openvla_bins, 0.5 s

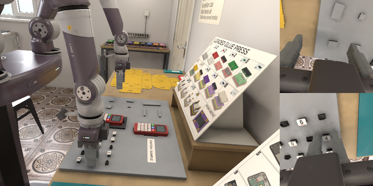R -140 193 556, -7 92 39, -3 38 -92, 24. L -98 -50 954, -6 92 39, -3 39 -92, 94. Base. Camera 1274, 7 -92 -39

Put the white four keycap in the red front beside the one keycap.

128 125 127 128 126 128 35 128 128 128 128 128 128 255 128 128 128
